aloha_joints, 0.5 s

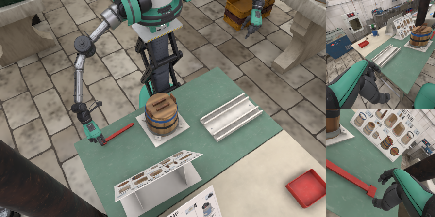R joints 21 73 -42 51 123 -37 -55, 416 -650 59, 0 0 -100, 100 5 0, 49, tips 15 15 125, 24 79 125, 6 79 125, -10 40 66, -21 39 59. L joints 64 102 -69 109 127 -55 -21, 375 373 298, -15 -34 -93, -91 42 0, 46, tips 15 -5 124, 15 -88 126, 6 -44 74, -10 -41 65, -21 -39 60. Torso joints 408. Base. Camera 1138 -629 1287, -48 26 -84, 52 85 -3
[1.117, 1.773, -1.200, 1.903, 2.215, -0.963, -0.374, 0.47, 0.015, -0.005, 0.124, 0.015, -0.088, 0.126, 0.006, -0.044, 0.074, -0.010, -0.041, 0.065, -0.021, -0.039, 0.060, 0.374, 1.274, -0.728, 0.882, 2.145, -0.647, -0.966, 0.51, 0.015, 0.015, 0.125, 0.024, 0.079, 0.125, 0.006, 0.079, 0.125, -0.010, 0.040, 0.066, -0.021, 0.039, 0.059, 0.408, 0.000, 0.000, 0.000]

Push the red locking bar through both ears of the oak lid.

[1.117, 1.775, -1.200, 1.904, 2.216, -0.963, -0.375, 0.48, 0.015, -0.006, 0.125, 0.015, -0.088, 0.126, 0.006, -0.044, 0.074, -0.010, -0.041, 0.065, -0.021, -0.039, 0.060, 0.433, 1.119, -0.690, 0.672, 2.135, -0.701, -1.134, 0.51, 0.015, 0.015, 0.125, 0.024, 0.079, 0.125, 0.006, 0.079, 0.125, -0.010, 0.040, 0.066, -0.021, 0.039, 0.059, 0.408, 0.000, 0.000, 0.000]
